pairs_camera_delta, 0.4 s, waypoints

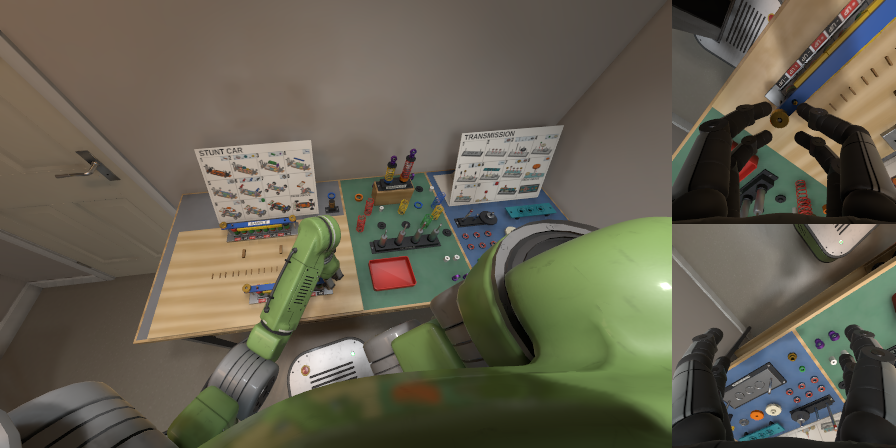R 517 193 607, 0 55 84, -90 -37 24, 126, tips 18 -74 147, 18 74 147, -18 74 147, -18 -74 147. L -37 160 695, 0 55 84, -76 -55 36, 26, tips 18 21 147, 18 -21 147, -18 -21 147, -18 21 147. Base. Camera 792, 0 -55 -84

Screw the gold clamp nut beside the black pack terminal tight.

R: position x=+0 y=+0 z=+0 rotation rx=+0.1 ry=+0.0 rz=+0.0 | L: position x=-3 y=+1 z=+0 rotation rx=-0.1 ry=-24.2 rz=-36.9 thumb thumb_x=+0 thumb_y=+0 thumb_z=+0 index index_x=+0 index_y=+0 index_z=+0 middle middle_x=+0 middle_y=+0 middle_z=+0 ring ring_x=+0 ring_y=+0 ring_z=+0 | base forward=+0 left=+0 turn_left=+0.0
